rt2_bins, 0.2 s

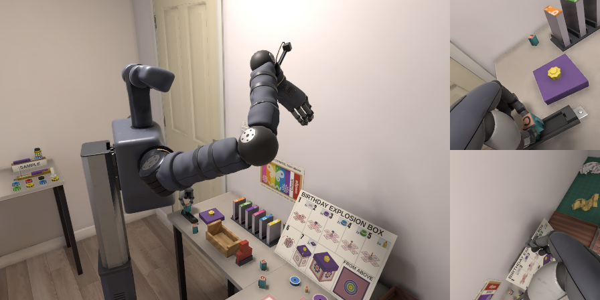R 540 -178 667, 41 61 -68, 54 -76 -36, 96, tips 15 -12 123, 21 106 124, 4 106 125, -13 107 122, -28 104 102. L 257 342 74, 2 -10 -99, -96 -28 1, 8, tips 16 -31 124, 15 -62 125, 7 -45 63, -10 -43 56, -22 -42 51. Camera -42 -1082 919, 32 88 -35, 94 -35 -2

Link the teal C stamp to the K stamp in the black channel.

0 128 128 128 128 128 128 0 128 128 128 128 128 128 128 128 128 128 128 128 128 128 128 128 128 124 128 128 128 255 128 128 128 128 128 128 128 128 128 128 128 128 128 128 128
